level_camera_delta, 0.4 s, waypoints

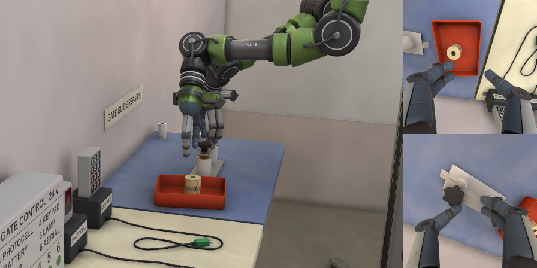R 41 530 1845, 0 100 0, 42 0 -91, 33, tips 0 -23 144, 12 27 146, -12 28 146. L -10 480 1570, 0 100 0, -12 0 -99, 55, tips 0 37 145, 12 -35 146, -12 -35 147. Base. Camera 633, 1 27 96, 100 -4 0

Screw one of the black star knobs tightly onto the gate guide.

R509500533500500500498t500497501i500495501m500494501 L502499501500500500501t500500500i500500500m500500500 B500500500
